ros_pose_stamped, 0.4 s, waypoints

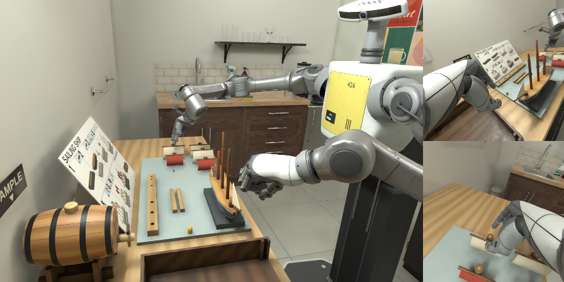R 705 -369 109, 37 2 -93, 7 -100 1, 24, tips 14 23 134, 16 79 135, 7 47 80, -11 44 71. L 531 310 219, 14 -45 -88, -88 35 -32, 18, tips 15 -27 135, 17 -75 136, 7 -47 80, -11 -43 71. Base. Camera 721 843 536, -15 -93 -34, -99 15 2
right_pose: {position: {x: 0.7046, y: -0.3689, z: 0.1094}, orientation: {x: -0.981, y: -0.033, z: -0.190, w: 0.004}}
right_gripper: {position: 0.0239}
right_thumb: {thumb_x: 0.0141, thumb_y: 0.0231, thumb_z: 0.1338}
right_index: {index_x: 0.0163, index_y: 0.0790, index_z: 0.1351}
right_middle: {middle_x: 0.0068, middle_y: 0.0473, middle_z: 0.0801}
right_ring: {ring_x: -0.0107, ring_y: 0.0436, ring_z: 0.0714}
left_pose: {position: {x: 0.5307, y: 0.3098, z: 0.2185}, orientation: {x: 0.518, y: -0.821, z: 0.234, w: 0.061}}
left_gripper: {position: 0.0179}
left_thumb: {thumb_x: 0.0146, thumb_y: -0.0270, thumb_z: 0.1346}
left_index: {index_x: 0.0167, index_y: -0.0750, index_z: 0.1357}
left_middle: {middle_x: 0.0071, middle_y: -0.0472, middle_z: 0.0801}
left_ring: {ring_x: -0.0108, ring_y: -0.0434, ring_z: 0.0712}
base: {forward: 0.0000, left: 0.0000, turn_left: 0.000}

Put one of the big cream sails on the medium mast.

right_pose: {position: {x: 0.7052, y: -0.3678, z: 0.0990}, orientation: {x: -0.981, y: -0.032, z: -0.192, w: 0.007}}
right_gripper: {position: 0.0182}
right_thumb: {thumb_x: 0.0151, thumb_y: 0.0281, thumb_z: 0.1338}
right_index: {index_x: 0.0163, index_y: 0.0750, index_z: 0.1351}
right_middle: {middle_x: 0.0069, middle_y: 0.0474, middle_z: 0.0799}
right_ring: {ring_x: -0.0107, ring_y: 0.0436, ring_z: 0.0720}
left_pose: {position: {x: 0.5309, y: 0.3097, z: 0.2185}, orientation: {x: 0.518, y: -0.821, z: 0.234, w: 0.061}}
left_gripper: {position: 0.0177}
left_thumb: {thumb_x: 0.0146, thumb_y: -0.0271, thumb_z: 0.1346}
left_index: {index_x: 0.0166, index_y: -0.0749, index_z: 0.1357}
left_middle: {middle_x: 0.0071, middle_y: -0.0474, middle_z: 0.0802}
left_ring: {ring_x: -0.0108, ring_y: -0.0435, ring_z: 0.0708}
base: {forward: 0.0001, left: 0.0001, turn_left: 0.000}
